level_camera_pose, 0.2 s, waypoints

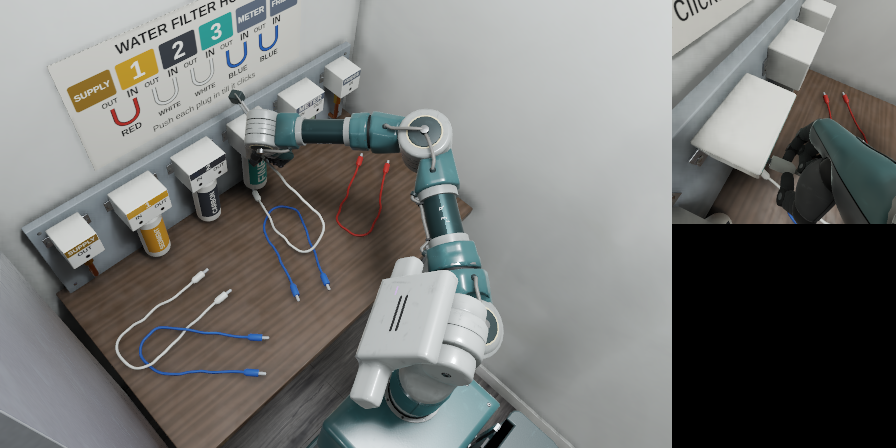R -96 959 814, -42 91 5, 67 27 69, 1, tips 12 36 105, 18 58 107, 6 45 63, -10 44 56, -22 42 51. Base. Camera 1916, 8 83 55, 100 -9 0
R476740453458591505567527569001t500500500i500500500m500500500r500500500l500500500 B500500500

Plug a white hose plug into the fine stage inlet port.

R474740455458591505566527571000t509523486i505477483m500499500r499500499 B500500501
